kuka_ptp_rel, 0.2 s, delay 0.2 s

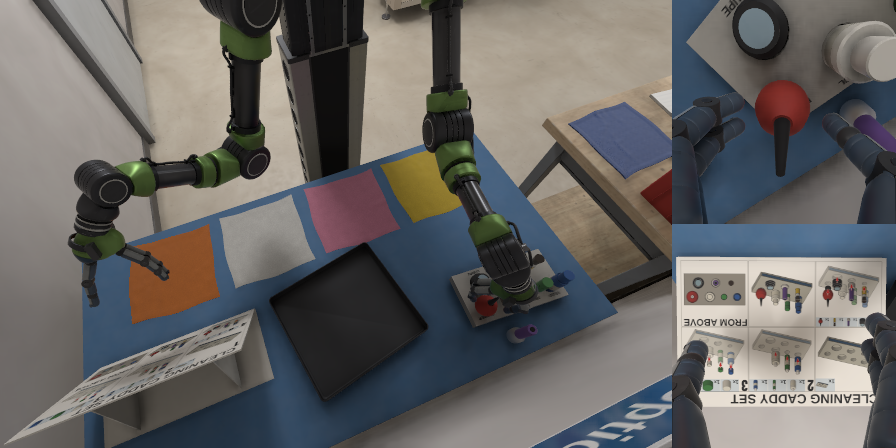R joints 64 12 117 9 -76 -145, 390 -656 1057, 55 0 -83, -8 100 -5, 126, tips 0 -75 146, 12 74 147, -12 74 147. L joints -13 34 63 -32 -73 -124, 709 130 911, 0 -1 -100, 76 64 -1, 65, tips 0 42 146, 12 -41 147, -12 -41 147. Torso joints 675. Base. Camera 765 -294 1738, -44 15 -88, 37 93 -3

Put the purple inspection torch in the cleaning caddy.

L: PTP_REL {A1 0.13, A2 1.09, A3 3.44, A4 0.44, A5 -3.82, A6 -2.47}
L: GRIP(66.0)
